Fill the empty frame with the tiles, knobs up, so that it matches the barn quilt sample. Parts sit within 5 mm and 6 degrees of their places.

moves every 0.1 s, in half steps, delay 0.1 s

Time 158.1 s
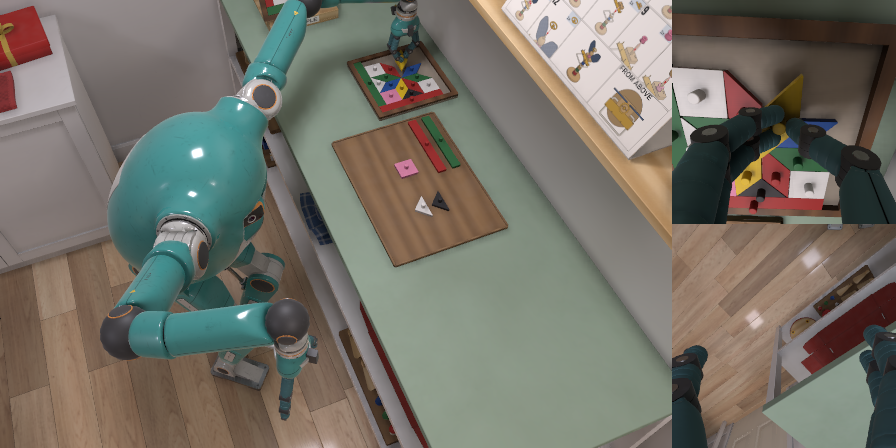C555 R479799365500600500528500596126t500425646i512574647m488574647e408763371 L550847644500600500594500535001t500510646i512492647m488490647e479782624

hold
L500510500
L499518498
L499524498
L500524500
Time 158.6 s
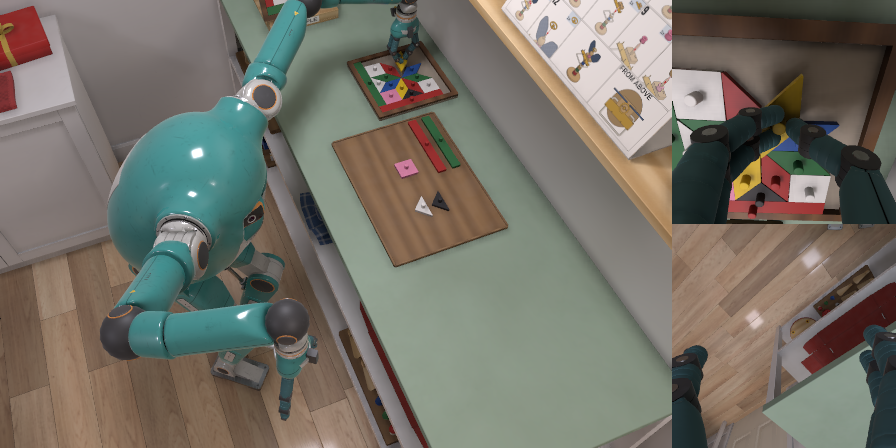C555 R479799365500600500528500596126t500425646i512574647m488574647e408763371 L550849644500600501594499535001t500510646i512492647m488490647e479782624

L501522497
L500516496
L500508496
L498502494
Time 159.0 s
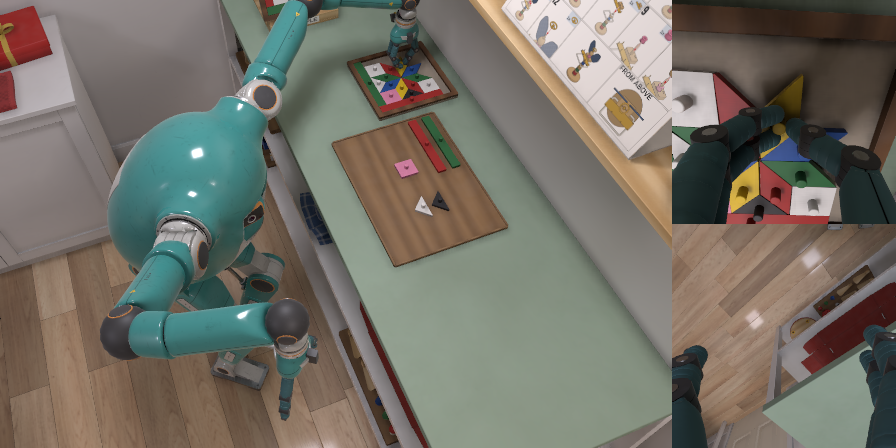C555 R479799365500600500528500596126t500425646i512574647m488574647e408763371 L550853644500600501594499535001t500510646i512492647m488490647e479782624

Lt500500499i500499500m500500499
Lt500504500i500496500m500497500
L500498500t500506500i500494500m500495500
Li500494500
